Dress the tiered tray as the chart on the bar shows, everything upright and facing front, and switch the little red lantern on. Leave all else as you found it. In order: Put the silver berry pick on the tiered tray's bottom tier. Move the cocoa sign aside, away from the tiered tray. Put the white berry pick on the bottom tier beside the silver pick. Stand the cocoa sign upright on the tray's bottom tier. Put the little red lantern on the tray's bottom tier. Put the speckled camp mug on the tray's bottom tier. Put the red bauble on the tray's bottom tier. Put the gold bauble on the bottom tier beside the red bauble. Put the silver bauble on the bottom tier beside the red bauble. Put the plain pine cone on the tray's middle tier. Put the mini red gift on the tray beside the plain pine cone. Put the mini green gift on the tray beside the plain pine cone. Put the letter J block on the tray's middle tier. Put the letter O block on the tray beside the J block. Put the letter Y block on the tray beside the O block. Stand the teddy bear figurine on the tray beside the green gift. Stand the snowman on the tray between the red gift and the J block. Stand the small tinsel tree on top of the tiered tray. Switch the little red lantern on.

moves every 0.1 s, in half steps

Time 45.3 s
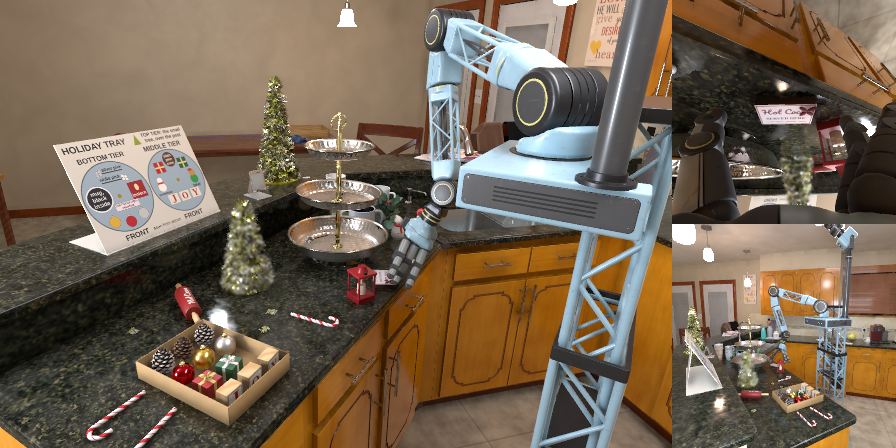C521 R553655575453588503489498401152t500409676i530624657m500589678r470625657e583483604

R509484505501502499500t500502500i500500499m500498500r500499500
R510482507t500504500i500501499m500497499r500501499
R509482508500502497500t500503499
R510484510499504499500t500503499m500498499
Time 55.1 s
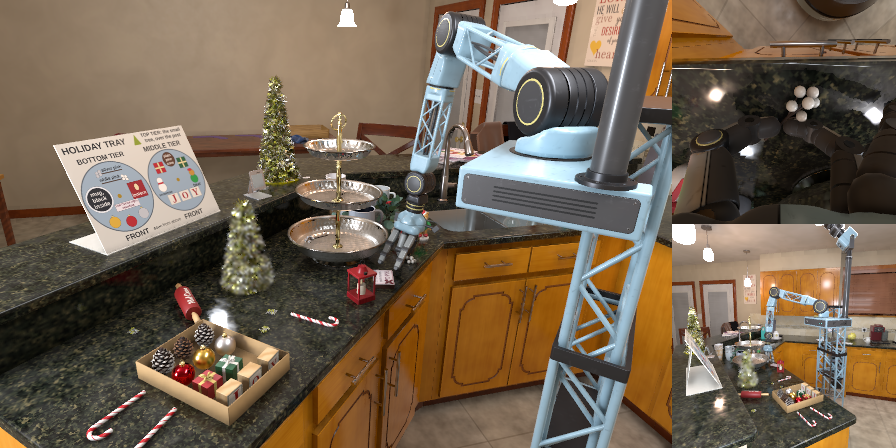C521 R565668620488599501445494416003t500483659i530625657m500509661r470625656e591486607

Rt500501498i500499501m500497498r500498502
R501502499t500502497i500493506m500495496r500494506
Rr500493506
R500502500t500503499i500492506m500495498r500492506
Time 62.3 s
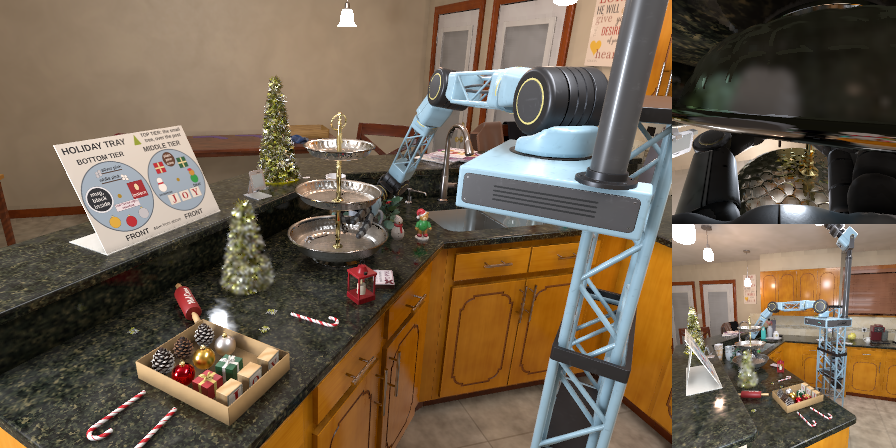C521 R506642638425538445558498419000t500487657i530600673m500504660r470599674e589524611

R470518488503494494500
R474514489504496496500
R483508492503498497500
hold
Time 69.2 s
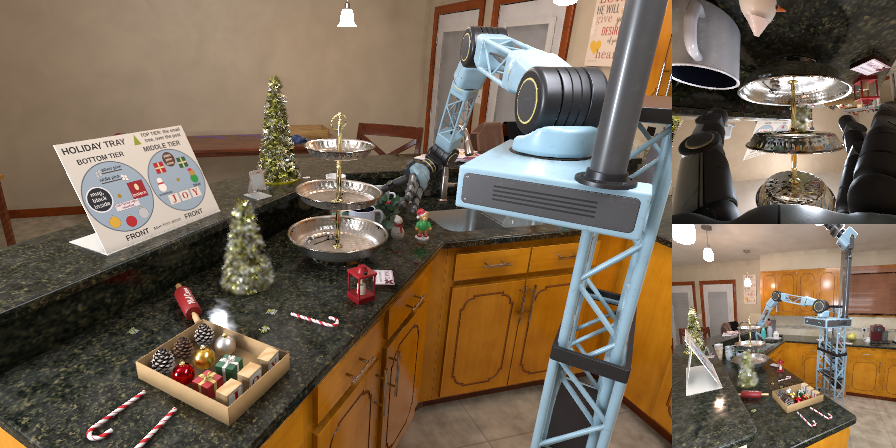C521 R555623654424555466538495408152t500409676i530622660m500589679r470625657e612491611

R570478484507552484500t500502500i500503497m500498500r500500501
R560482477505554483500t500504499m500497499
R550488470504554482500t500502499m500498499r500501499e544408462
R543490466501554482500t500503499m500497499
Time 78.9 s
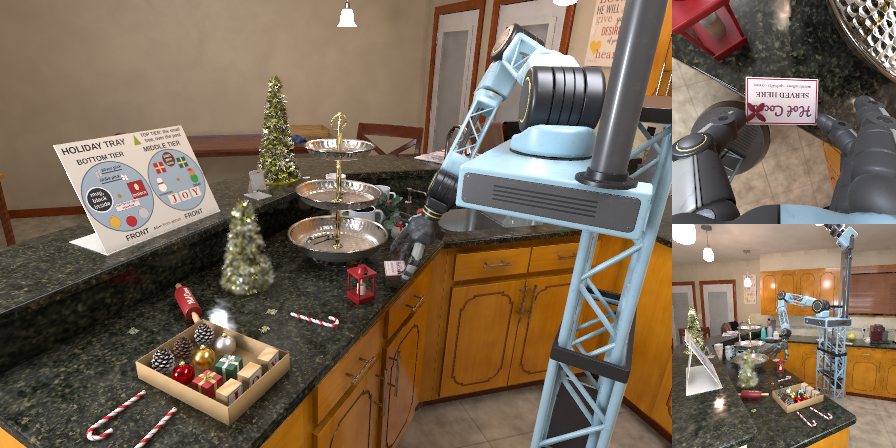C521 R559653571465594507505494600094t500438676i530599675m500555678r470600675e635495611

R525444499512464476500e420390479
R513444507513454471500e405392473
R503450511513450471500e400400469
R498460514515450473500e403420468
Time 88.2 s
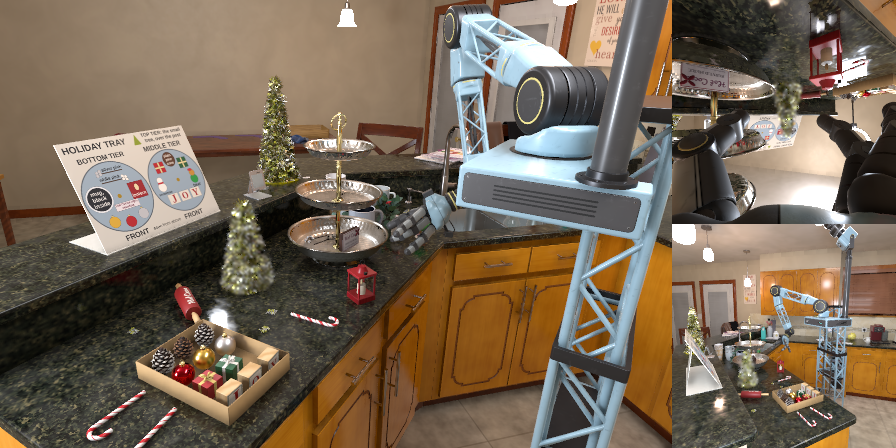C521 R549624572413550498499495400093t500440676i530624657m500557678r470620661e595480606

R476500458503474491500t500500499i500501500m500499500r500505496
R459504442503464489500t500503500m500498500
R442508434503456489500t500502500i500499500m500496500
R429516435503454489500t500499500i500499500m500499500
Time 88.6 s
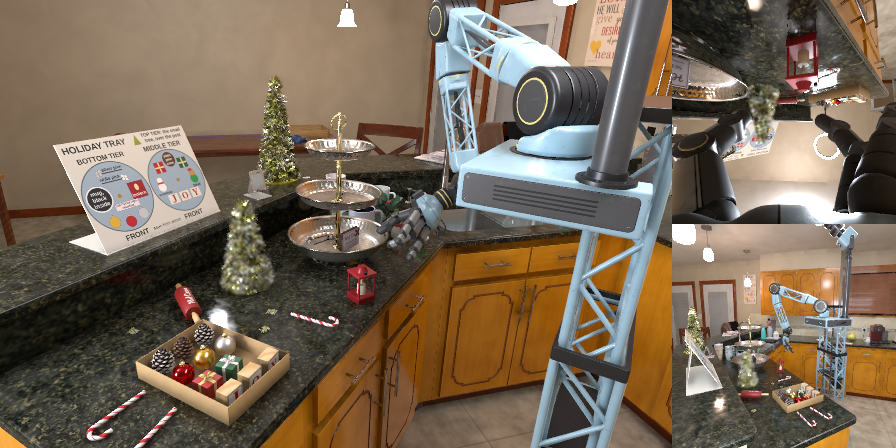C521 R541625561419555480522497403087t500443676i530624657m500554678r470623659e581475601

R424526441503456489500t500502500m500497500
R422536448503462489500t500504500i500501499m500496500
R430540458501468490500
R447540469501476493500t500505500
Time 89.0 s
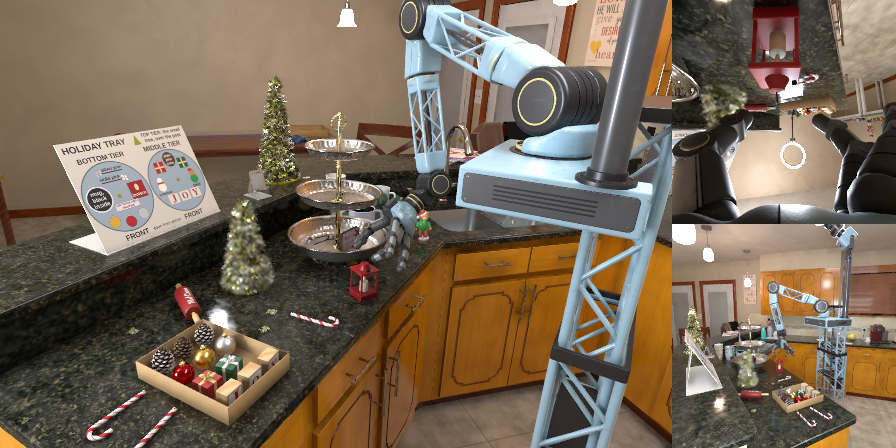C521 R526632549432561459548495412081t500445676i530624657m500549678r470623659e561476593

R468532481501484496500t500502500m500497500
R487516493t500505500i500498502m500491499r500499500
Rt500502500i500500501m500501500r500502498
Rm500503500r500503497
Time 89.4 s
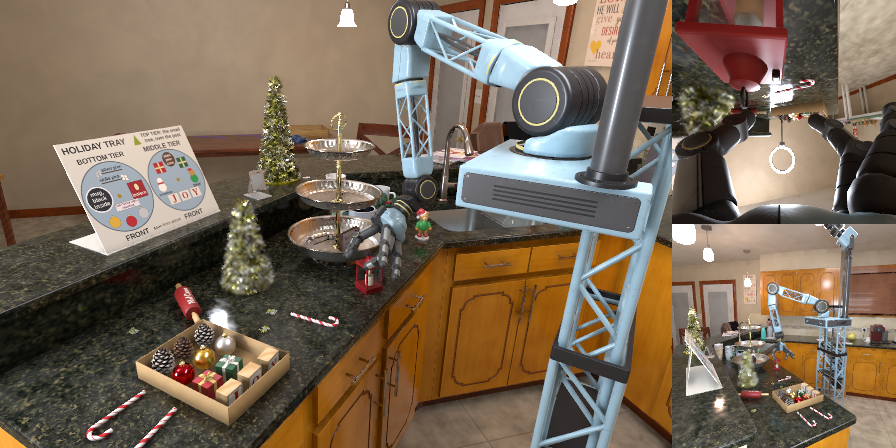C521 R522636547436562455554495416072t500449676i530624657m500544678r470620661e556479591

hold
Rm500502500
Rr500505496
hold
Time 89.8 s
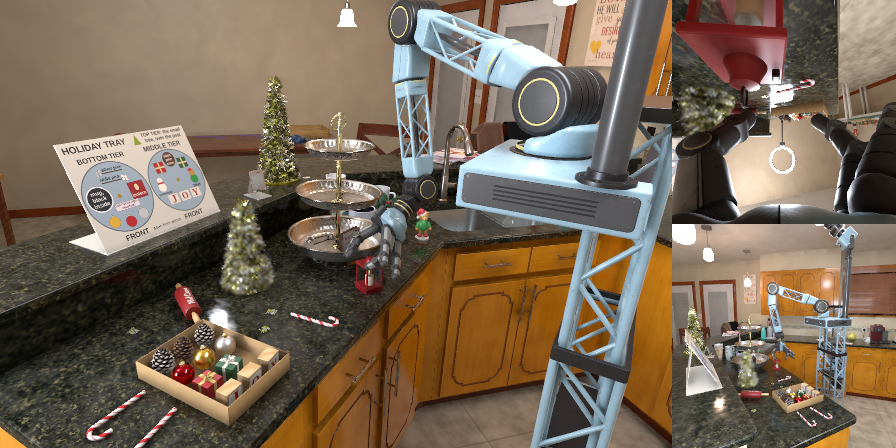C521 R522636547436563455554495416076t500449676i530624657m500549678r470624658e556479591

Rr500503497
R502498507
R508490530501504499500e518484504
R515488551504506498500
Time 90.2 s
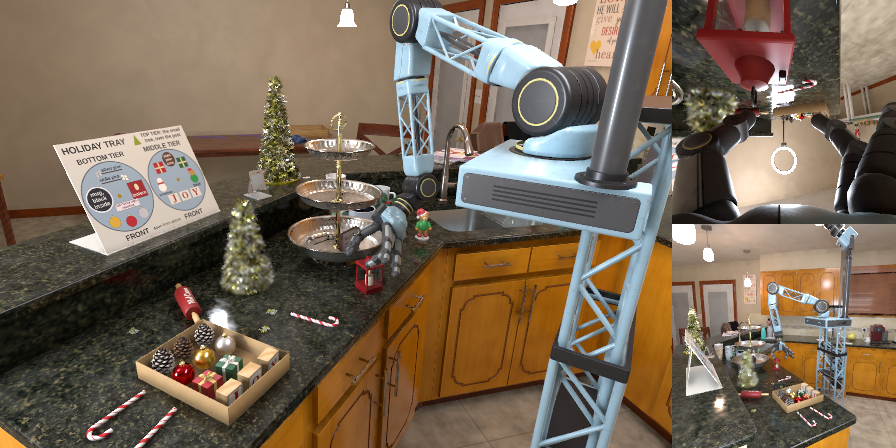C521 R522636549436563456553495415076t500449676i530624657m500549678r470625656e557478591

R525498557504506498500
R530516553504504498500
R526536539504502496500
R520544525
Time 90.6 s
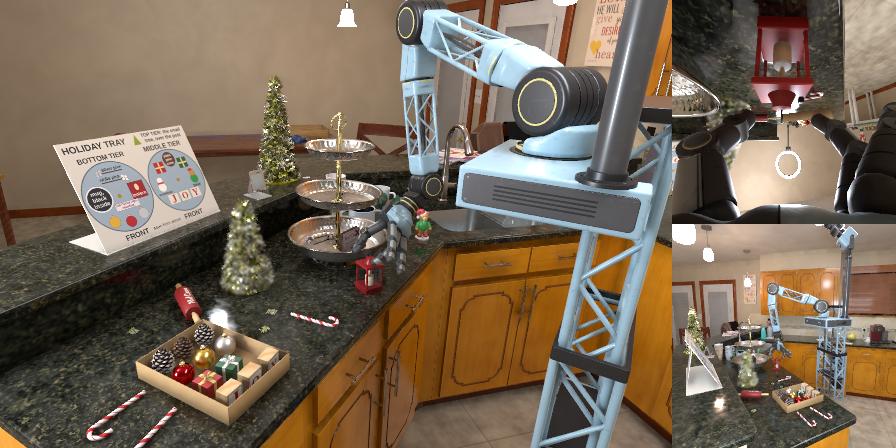C521 R528640560436566460551497414076t500449676i530624657m500549678r470625656e561478593

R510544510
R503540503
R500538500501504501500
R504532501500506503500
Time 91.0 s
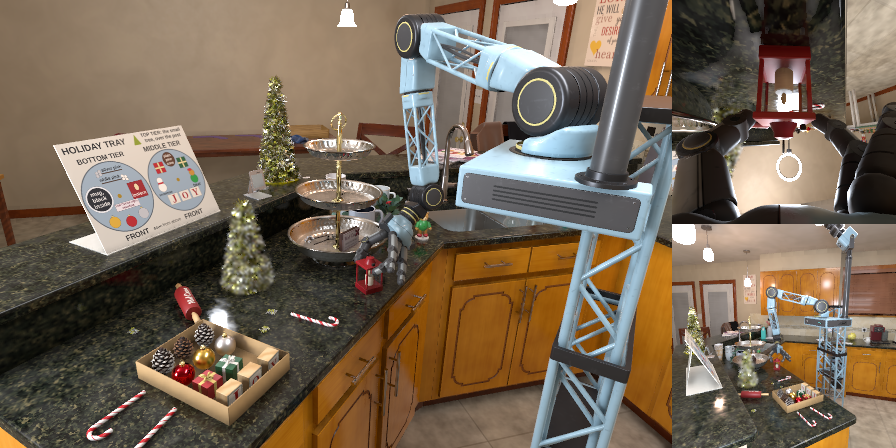C521 R529648561435565461549497413076t500449676i530624657m500549678r470625656e561487597

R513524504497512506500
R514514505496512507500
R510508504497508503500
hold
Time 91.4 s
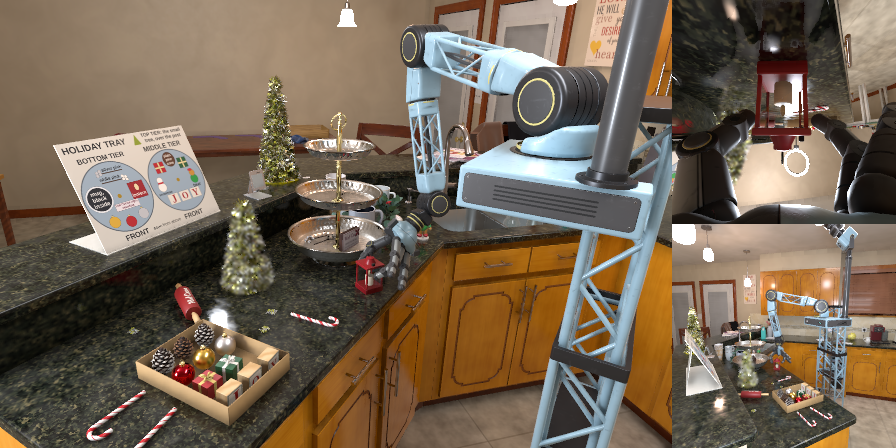C521 R531651562431563464544497410076t500449676i530624657m500549678r470625656e566494601

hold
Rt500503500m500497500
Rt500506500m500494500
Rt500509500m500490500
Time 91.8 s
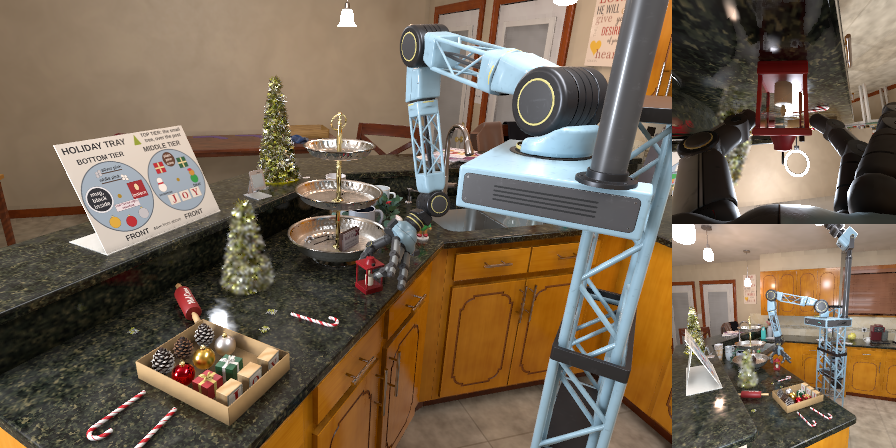C521 R531651562431563464544496410072t500451676i530624657m500546678r470625656e566493600

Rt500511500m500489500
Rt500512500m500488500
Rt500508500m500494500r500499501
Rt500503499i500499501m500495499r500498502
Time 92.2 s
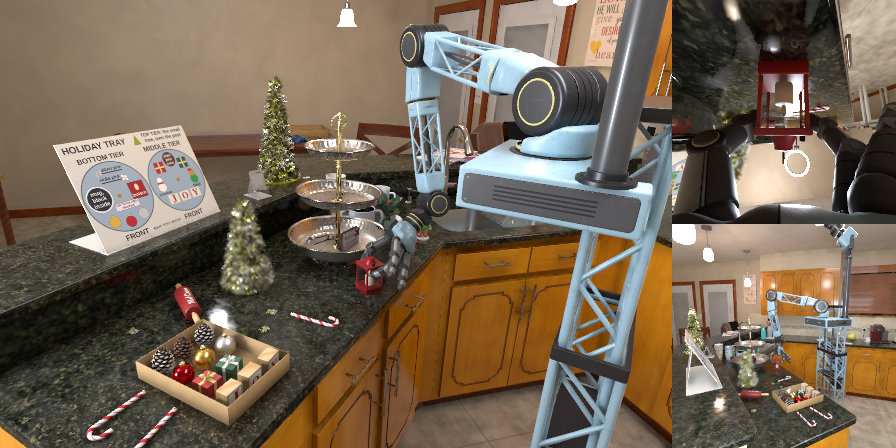C521 R531651562431563464544496410053t500461676i530624657m500537679r470625656e566493600

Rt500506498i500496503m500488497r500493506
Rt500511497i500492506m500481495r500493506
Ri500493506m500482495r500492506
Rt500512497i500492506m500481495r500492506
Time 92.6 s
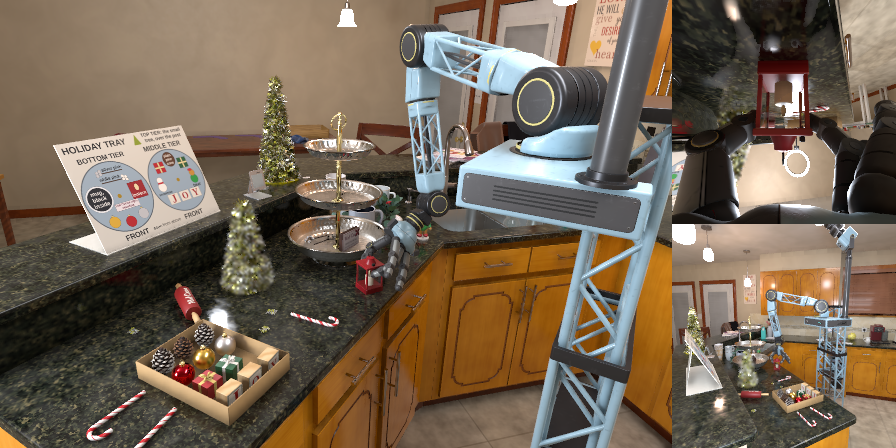C521 R531651562431563464544496410051t500461676i530618663m500535678r470617664e566493600

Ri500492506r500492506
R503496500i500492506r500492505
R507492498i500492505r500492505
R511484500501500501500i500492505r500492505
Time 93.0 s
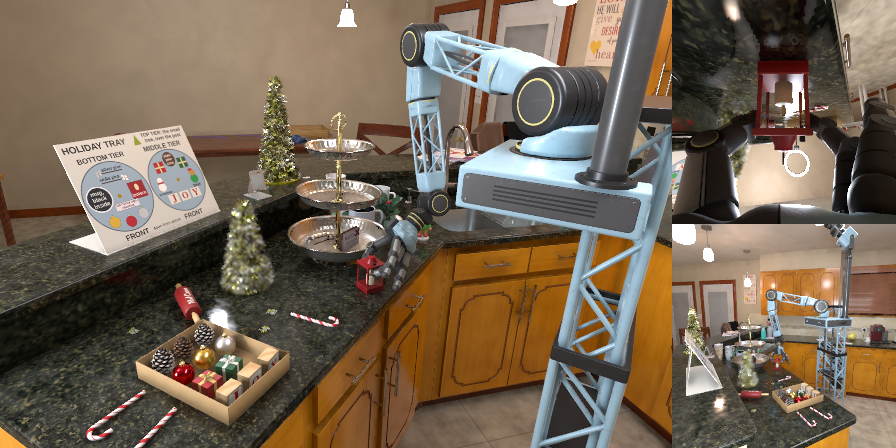C521 R532650562431563464544497410050t500461675i530607671m500535678r470607670e566493600

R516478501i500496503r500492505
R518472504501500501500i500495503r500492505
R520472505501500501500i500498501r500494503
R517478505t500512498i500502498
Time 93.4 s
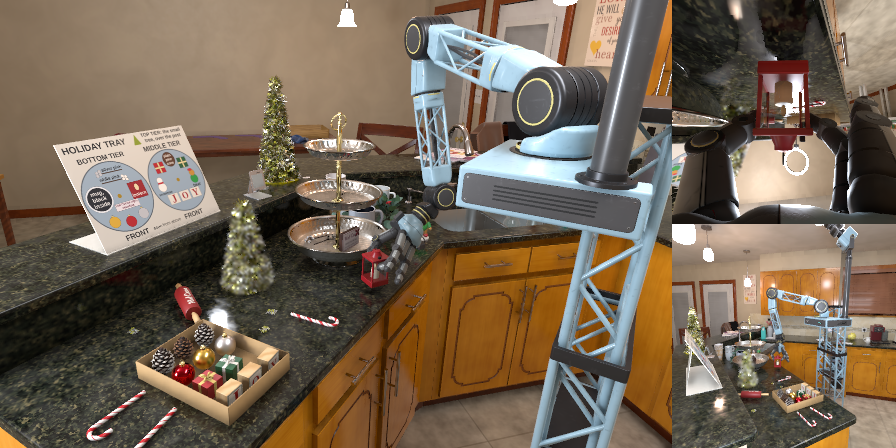C521 R536645563430563465544498410050t500461675i530599676m500535678r470598675e569488600

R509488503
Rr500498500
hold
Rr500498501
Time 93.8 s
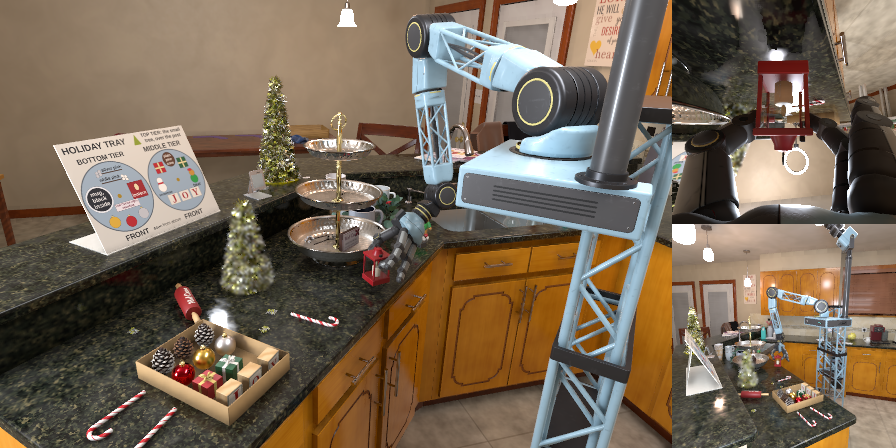C521 R536644563430563465544498410051t500461676i530601675m500535678r470595676e569487600

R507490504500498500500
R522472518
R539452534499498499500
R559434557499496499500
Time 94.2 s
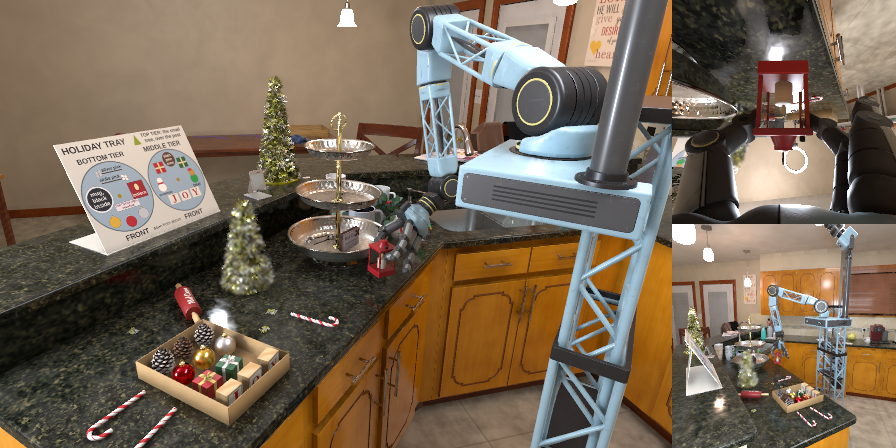C521 R540639567431563464545498411050t500461676i530601674m500535678r470595676e572481599

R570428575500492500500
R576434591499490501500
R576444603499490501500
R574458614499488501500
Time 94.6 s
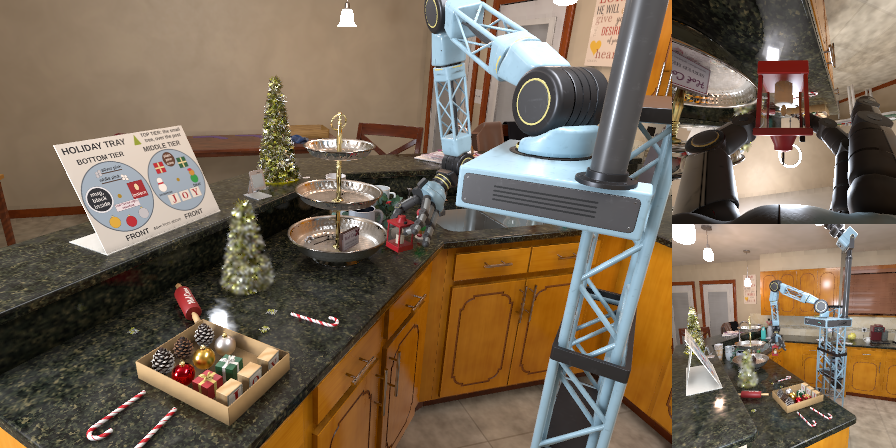C521 R555625584433563460550498413050t500461676i530601674m500535678r470595676e580469598

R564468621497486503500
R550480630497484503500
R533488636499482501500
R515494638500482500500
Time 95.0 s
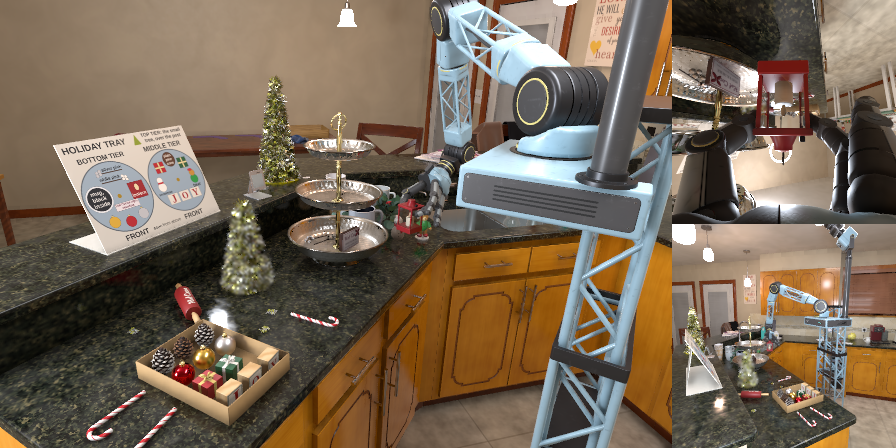C521 R567620614438561450561497421050t500461676i530601674m500535678r470595677e585473601

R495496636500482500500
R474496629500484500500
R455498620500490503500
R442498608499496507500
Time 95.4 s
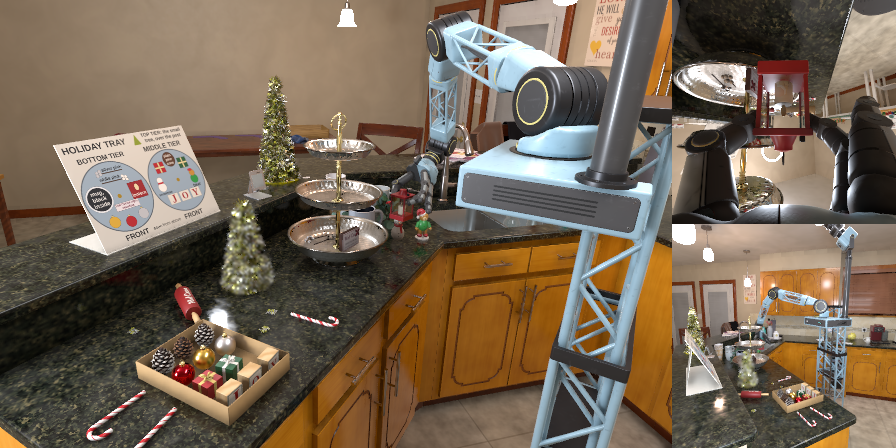C521 R561619640444560443569496428050t500461676i530601674m500535678r470595677e584487606

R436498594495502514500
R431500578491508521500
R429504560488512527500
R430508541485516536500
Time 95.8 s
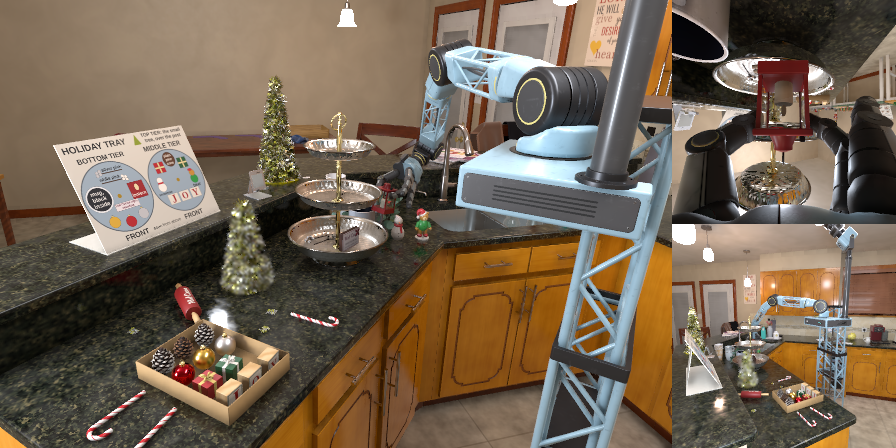C521 R547618655434547441566500425050t500461676i530601674m500535678r470595677e588505610

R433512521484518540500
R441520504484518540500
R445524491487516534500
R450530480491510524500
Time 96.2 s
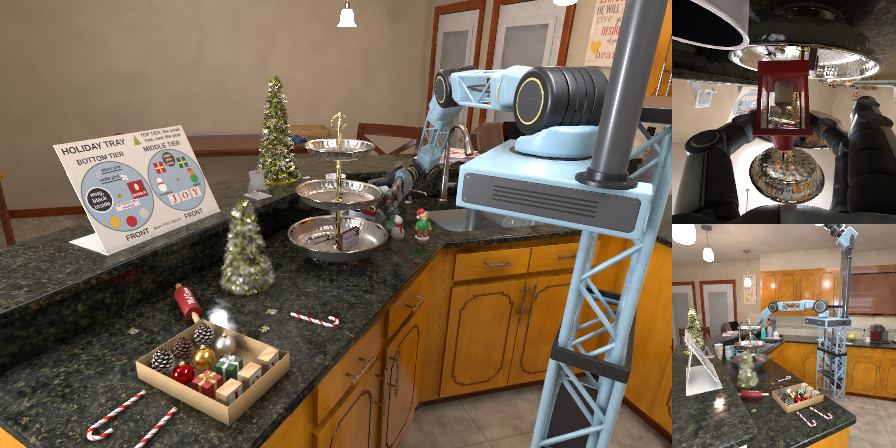C521 R535622655420524445558507419050t500461676i530601674m500535678r470595677e595522613

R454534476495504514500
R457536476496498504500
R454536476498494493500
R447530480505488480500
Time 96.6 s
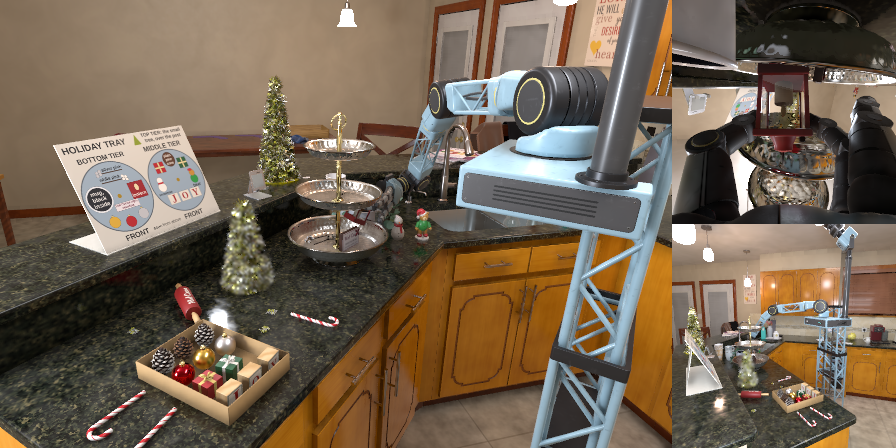C521 R526630650422523442560505420050t500461676i530601674m500535678r470595677e591530611

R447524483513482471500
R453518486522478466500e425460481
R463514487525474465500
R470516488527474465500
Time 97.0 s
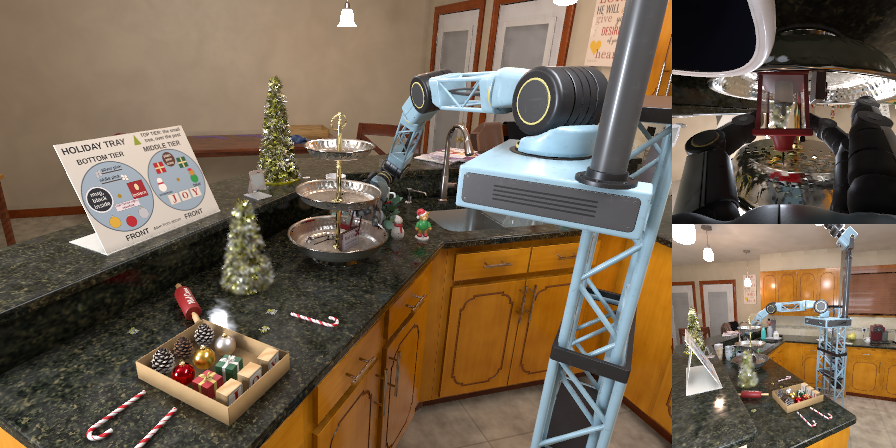C521 R518634647440547436573500432050t500461676i530601674m500535678r470595677e576525608

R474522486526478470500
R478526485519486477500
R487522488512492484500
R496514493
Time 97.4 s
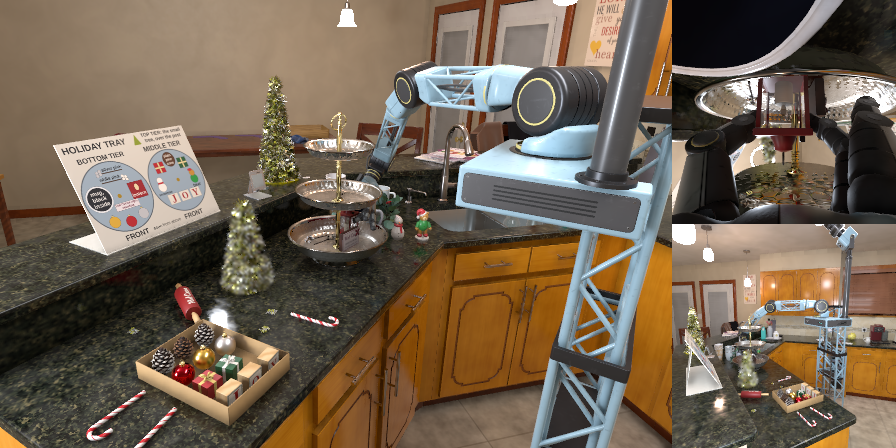C521 R514640645454563438579497439050t500461676i530601674m500535678r470595677e564521603

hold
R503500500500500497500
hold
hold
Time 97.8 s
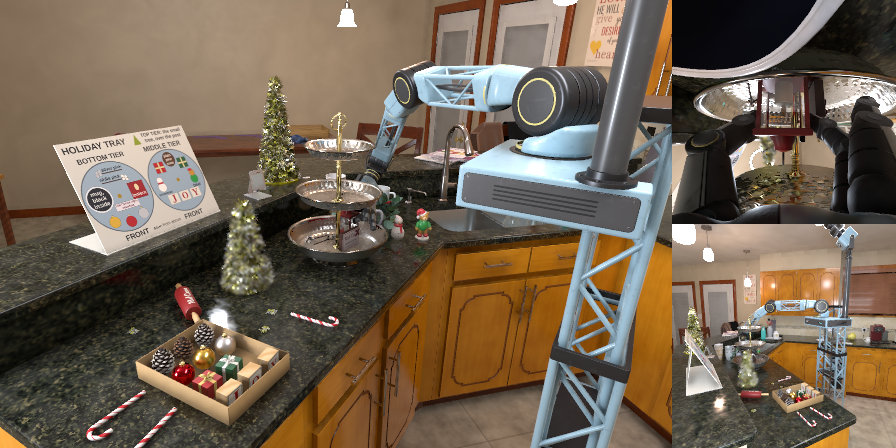C521 R514640645455564438579496439050t500461676i530601674m500535678r470595677e563520602

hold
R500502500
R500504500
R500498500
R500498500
